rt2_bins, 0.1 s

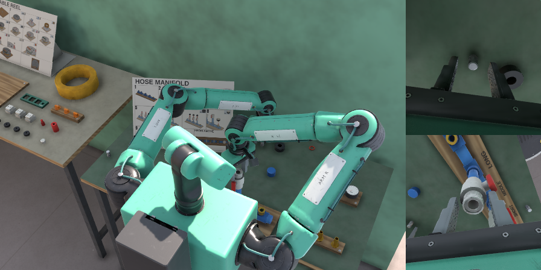R 361 4 227, 0 0 -100, -93 37 0, 46. L 712 61 37, -1 0 -100, 50 -87 -1, 46. Base. Camera -550 -434 1443, 59 37 -71, 49 -87 -5

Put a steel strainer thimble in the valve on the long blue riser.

0 128 128 135 128 128 128 148 128 128 128 128 128 128 148 128 128 128
